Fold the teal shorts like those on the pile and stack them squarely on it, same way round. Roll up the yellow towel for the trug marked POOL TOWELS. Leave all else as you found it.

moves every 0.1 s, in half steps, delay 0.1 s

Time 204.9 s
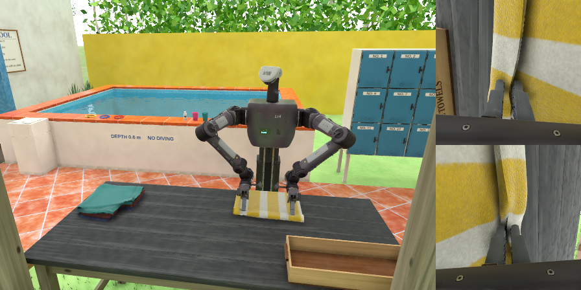C519 R535717598489568427490426433013e484611630 L600717587489568427510573567018e660612604

R498492496506500500500 L500494497
R499496499506500500500 L500496497504500498500
R500490500504500498500 L500488500504500498500
R503484506504500498500 L502484507506500500500
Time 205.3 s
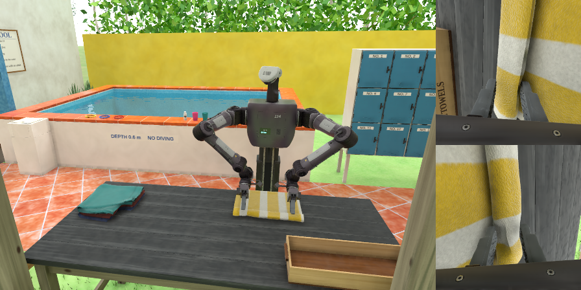C519 R535715597489569429489428431031e481611633 L599715585489569429511572569032e663612605

R502482510506500500500 L502482513
R502484513506500500503 L502482513503500500503
R502486513 L499484513504500498500
R503486511504500498500 L500486511507500498500
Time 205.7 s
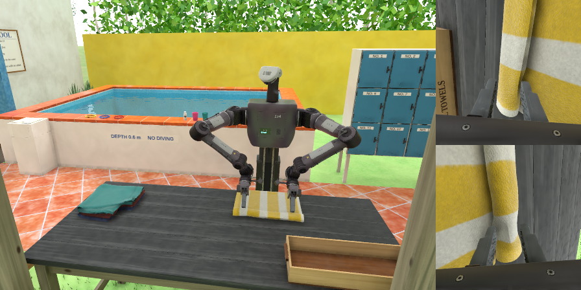C519 R535711599489572432489431429031e476613638 L600711588489572431511570571032e669613607

R502482504513500498500 L503484506513500498500
R496480499520500497500e470526538 L503482500518500498500
R493480496525500496500 L506480497523500496500
R493482493528500496500 L505480494527500495500
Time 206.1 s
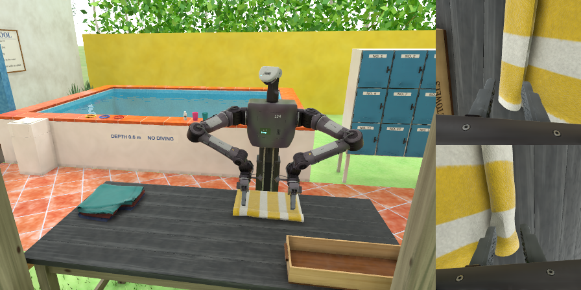C519 R535708599491580440488439421031e470617644 L600708588490579440512561579035e677618612

R491484492528500496500 L507484493530500495500e493484493
R491486492528500496500 L505488494530500495500
R494490492531500496500 L504492493530500495500
R494494492531500496500 L504494493530500495500
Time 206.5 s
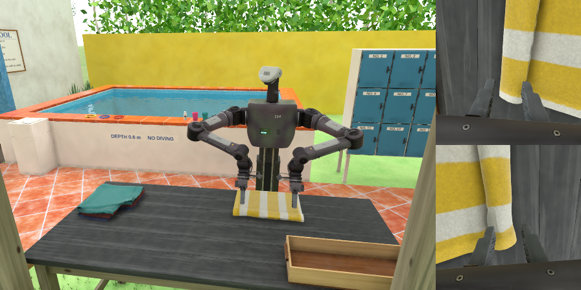C519 R533705597494591459486459410034e469615644 L601705586493591459514541590035e677616612

R494498489531500496500 L502496489530500495500
R495498487530500495500 L501498487530500495500
R494500486528500496500 L502500486530500495500
R494500486528500496500 L502500483528500496500e465482481
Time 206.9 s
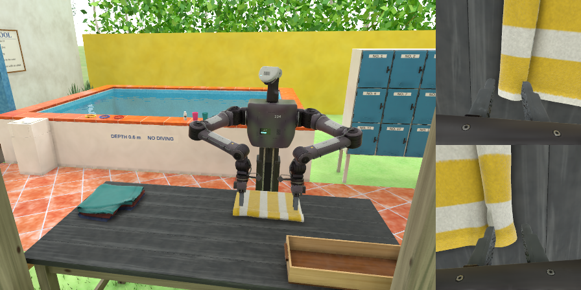C519 R532704594497598481485481403034e472613641 L602704584497598481515519597035e674614610

R494500486525500496500e529486472 L502500483525500496500e462474479
R494500486521500498500e529478472 L504500484523500496500e468486484
R496500493513500498500e519486482 L503500491513500498500e477498489
hold
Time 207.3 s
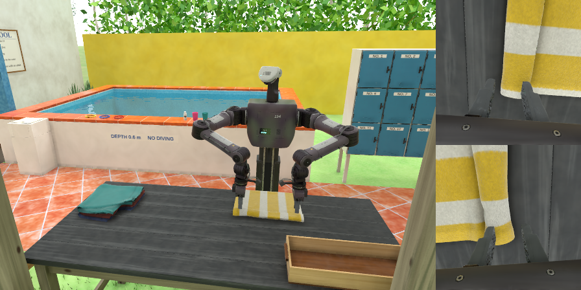C519 R530705590499600499485499401034e477610636 L602705579500600500515500599035e667611606

L502498504500500500500
hold
hold
hold
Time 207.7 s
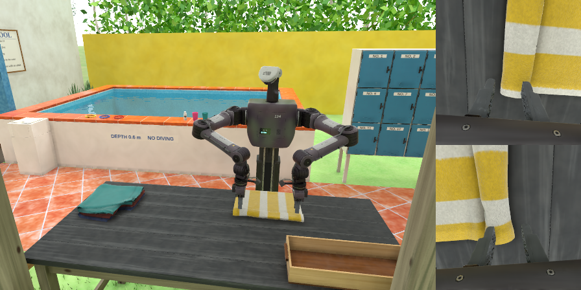C519 R530705591500600500485500401034e478609635 L602704580500600500515500599035e667610606

R501502482500500500535 L494502483500500500535
R499506463 L489506465
R499510458 L487510458
R500512459 L487512461
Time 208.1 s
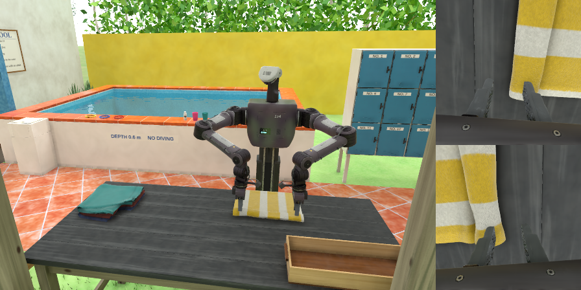C519 R530706585500600500485500401034e480610633 L601706574500600500515500599046e664611605

R502514466 L488514469
R503516473 L491516475
R502518477 L492520479
R502522480 L492522482
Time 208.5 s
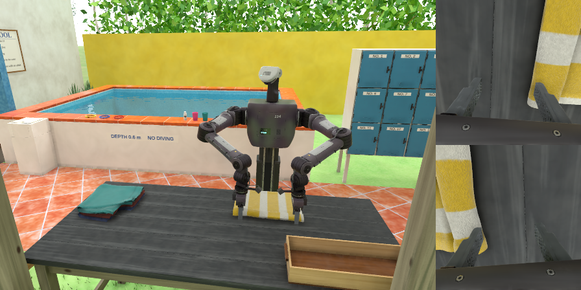C519 R530709577500600500485500401069e486612630 L598709567500600500515500599070e658613603

R504524487 L493524488
R504524493 L493524496
R506522503 L495522506
R507518512 L496518513
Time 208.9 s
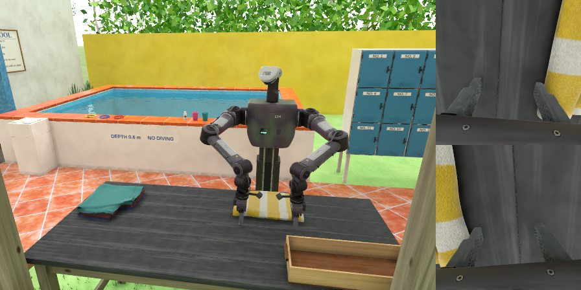C519 R531715574500600500485500401069e490615628 L597715565500600500515500599070e653615602

R508510521 L501510520
R505502524 L504502525
R504498525 L504498525
R504498525 L504498525
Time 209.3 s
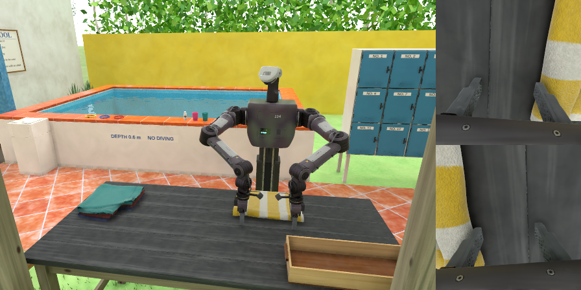C519 R532717578500600500485500401069e489616628 L597717569500600500515500599070e655617603

R504498525 L504498525
R504498525 L504498525
R504500525e494496503 L504498525e507496501
R504500525 L505498524
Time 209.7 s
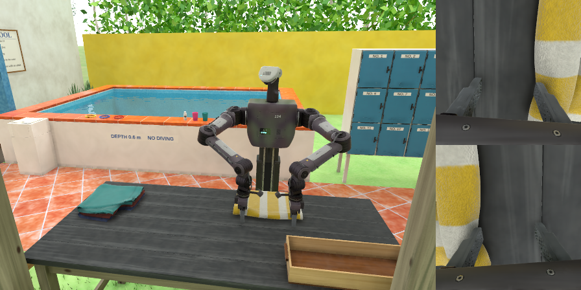C519 R533717584500600500485500401069e486616630 L597717574500600500515500599070e658617604

R504498525 L505498524
R504498525 L505500527
R504498525 L504500528
R504498525 L504498525
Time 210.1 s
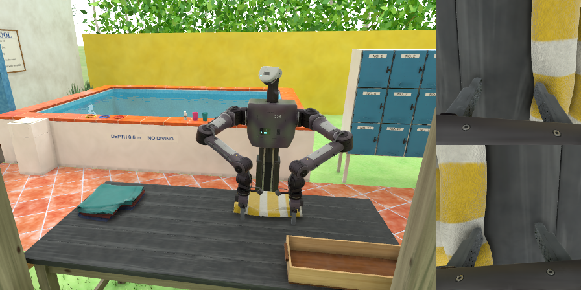C519 R534717589500600500485500401069e484616632 L598717579500600500515500599070e660617604

R504500525 L505498524
R504500525 L504498525
R504498525 L504498525
R504498525 L505498524
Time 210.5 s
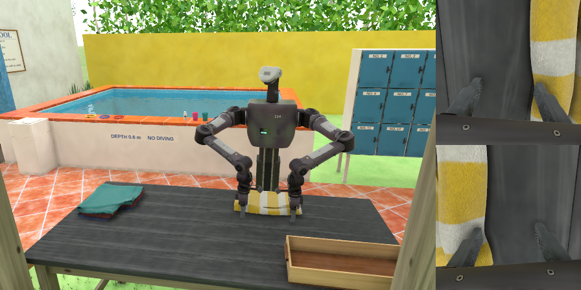C519 R535717594500600500485500401069e481616633 L599717584500600500515500599070e663617605

R505498527 L505500527
R505500527 L505500527
R505500524 L504500525
R504498525 L504498525
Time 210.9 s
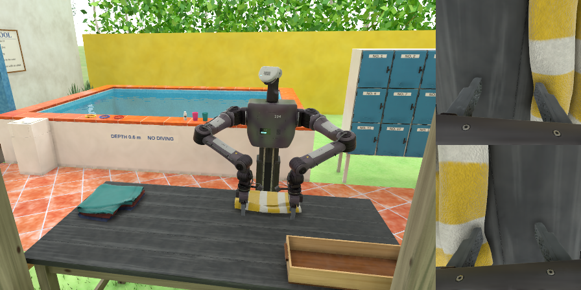C519 R536717599500600500485500401069e480617635 L600717589500600500515500599070e665618606

R504498525 L504498525
R504498523 L504500523
R502498516 L502500516
hold
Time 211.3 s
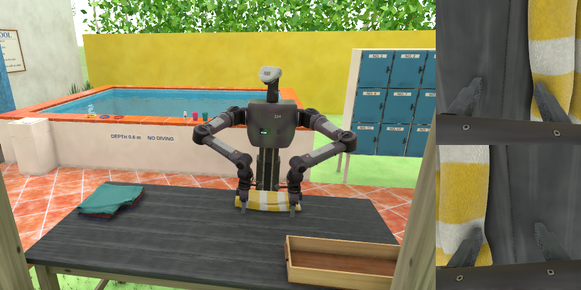C519 R537717604500600500485500401069e478617636 L601717594500600500515500599070e667618607

hold
R500500500
hold
hold
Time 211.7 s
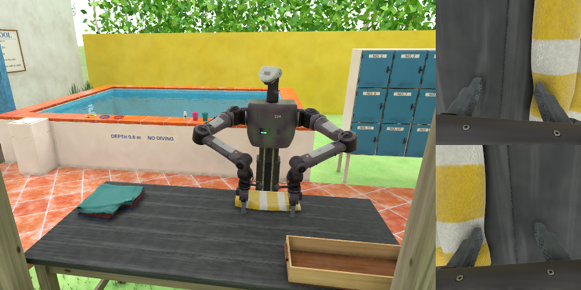C519 R536717604500600500485500401069e478617636 L601717594500600500515500599070e667618607

hold
hold
L501498501
hold
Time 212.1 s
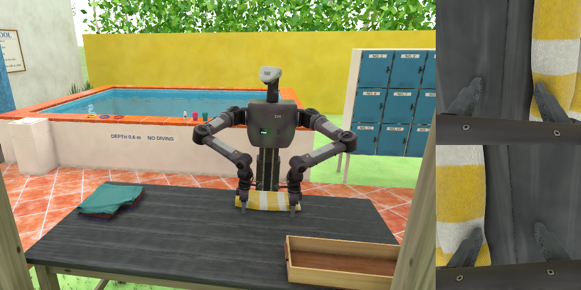C519 R536717604500600500485500401069e478617636 L601717594500600500515500599070e667618607

hold
hold
hold
hold
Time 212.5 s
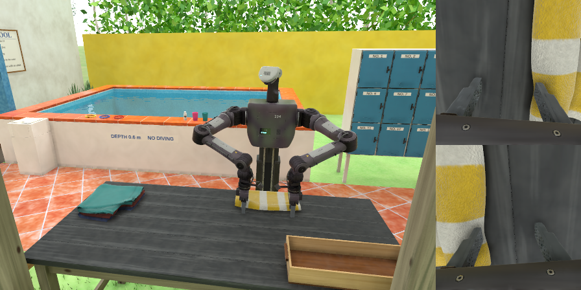C519 R536717604500600500485500401069e478617636 L601717594500600500515500599070e667618607

hold
hold
hold
hold
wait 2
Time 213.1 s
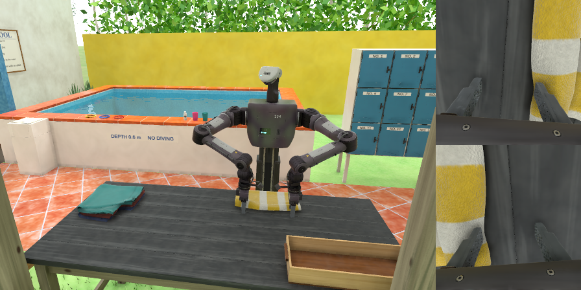C519 R536717604500600500485500401069e478617636 L601717594500600500515500599070e667618607

hold
hold
hold
hold
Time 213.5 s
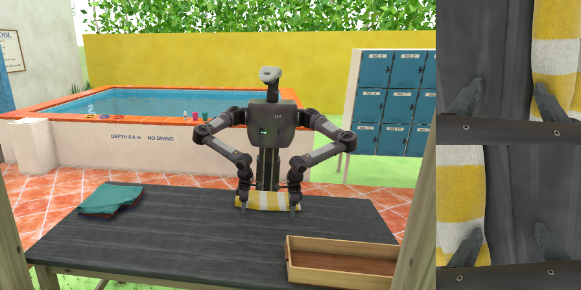C519 R536717604500600500485500401069e478617636 L601717594500600500515500599070e667618607

hold
R500502503
R500506506
R502508507
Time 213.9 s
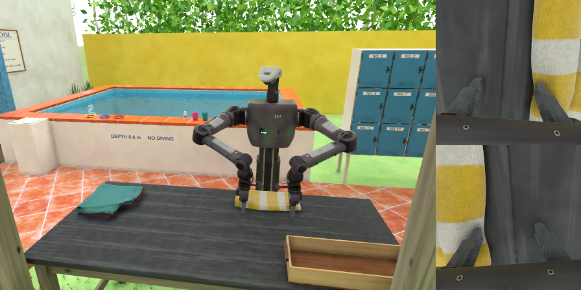C519 R536718604500600500485500401069e478618636 L601717594500600500515500599070e667618607

R500508506
hold
hold
hold
L499488501500500500503
